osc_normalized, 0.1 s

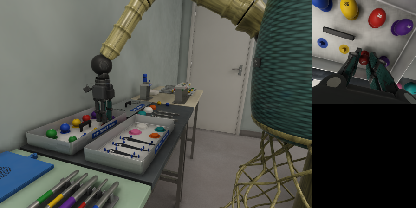R 764 -104 50, -1 0 -100, -15 -99 0, 25. Base. Camera 403 613 320, 17 -95 -25, -98 -18 4

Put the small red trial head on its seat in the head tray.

[-0.003, -0.001, -0.026, 0.000, 0.000, 0.000, 0.60, 0.000, 0.000, 0.000]
